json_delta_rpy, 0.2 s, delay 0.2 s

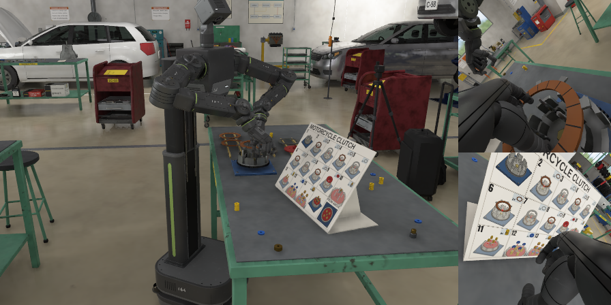R 454 -299 1008, 0 1 -100, 100 0 0, 20, tips 14 17 90, 14 62 92, 5 37 62, -8 34 56, -18 33 50. L 308 -37 958, 3 -15 -99, -18 97 -16, 43, tips 13 -4 106, 13 -84 105, 5 -36 63, -8 -34 56, -18 -33 51. Base. Camera 975 -1692 1504, -41 86 -31, 90 43 0

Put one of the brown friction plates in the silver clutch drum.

{"right": {"grip": 0.26}, "left": {"position": {"x": -0.8, "y": -0.5, "z": -9.1}, "grip": 1.00}}
